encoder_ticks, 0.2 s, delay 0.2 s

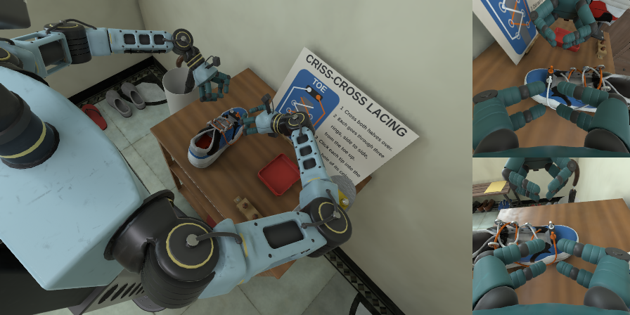R joints 63 38 -84 76 -53 48 -160, 528 -46 114, 3 80 -60, 98 -12 -12, 14, tips 19 -15 109, 19 15 109, -19 15 109, -19 -15 109. L joints 53 38 -68 75 -64 56 -156, 529 60 120, 1 -81 -58, -98 -13 15, 14, tips 19 15 109, 19 -15 109, -19 -15 109, -19 15 109. Torso joints 717. Base. Camera 87 -280 820, 38 21 -90, 63 -77 9
2760,2485,1088,2911,1440,2591,233,14,19,-15,109,19,15,109,-19,15,109,-19,-15,109,2652,2480,1269,2903,1324,2685,275,14,19,15,109,19,-15,109,-19,-15,109,-19,15,109,717,0,0,2048

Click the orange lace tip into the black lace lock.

2769,2488,1091,2908,1449,2616,249,14,19,-15,109,19,15,109,-19,15,109,-19,-15,109,2662,2486,1266,2908,1319,2695,286,14,19,16,109,19,-16,109,-19,-15,109,-19,16,109,717,0,0,2048
